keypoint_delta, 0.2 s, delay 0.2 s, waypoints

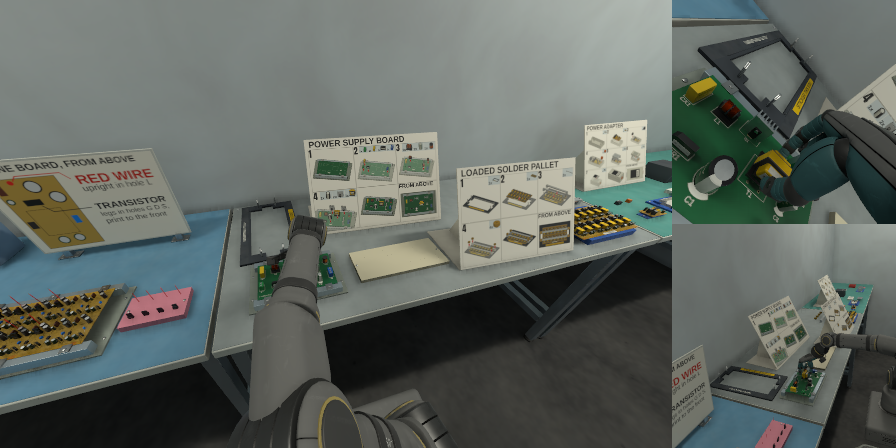R -94 466 446, 0 100 0, -26 0 96, 13, tips 13 22 104, 13 57 105, 6 38 53. Base. Camera 528, 0 59 80, 100 0 0

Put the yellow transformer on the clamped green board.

R500504499496500515504500489t501508498i501493499m500500500 B500500500
